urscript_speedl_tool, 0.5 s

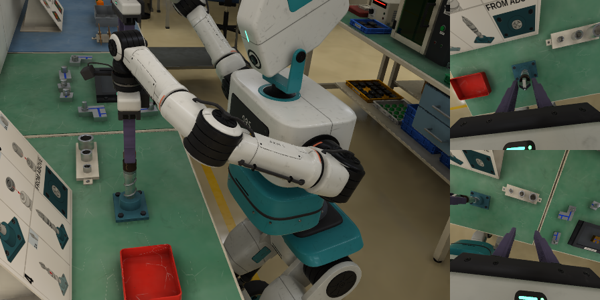R -227 460 1217, 0 100 0, -39 0 92, 50. L -173 584 940, 0 100 0, -20 0 98, 38. Base. Camera 747, 5 51 86, 100 -9 0

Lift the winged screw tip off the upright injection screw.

speedl(in_tool([0.000, 0.000, 0.000, 0.00, 0.00, 0.00]), a=5) # right
rq_move(155) # right
speedl(in_tool([0.000, 0.000, 0.000, 0.00, 0.00, 0.02]), a=5) # left
rq_move(254) # left
set_base([0.000, 0.000, 0.000])
